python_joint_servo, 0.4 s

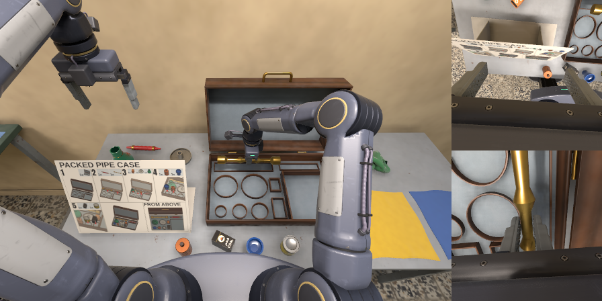R joints -6 57 8 81 -35 51 -54, 546 -97 107, 0 0 -100, 100 -1 0, 18. L joints -5 13 3 69 -21 99 5, 448 281 481, 0 0 -100, 0 -100 0, 110. Torso joints 592. Base. Head 0 52. Camera 49 -1 800, 62 0 -79, 0 -100 0
right.servo_j([-0.105, 0.998, 0.142, 1.417, -0.612, 0.894, -0.943])
right.gripper.move(0.018)
left.servo_j([-0.081, 0.235, 0.059, 1.213, -0.365, 1.734, 0.085])
left.gripper.move(0.110)
torso.move(0.592)
base.move(0.000, 0.000, 0.000)
head.move(0.000, 0.901)

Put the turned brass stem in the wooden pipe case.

right.servo_j([-0.106, 1.047, 0.143, 1.358, -0.614, 0.903, -0.959])
right.gripper.move(0.000)
left.servo_j([-0.080, 0.235, 0.059, 1.212, -0.365, 1.733, 0.084])
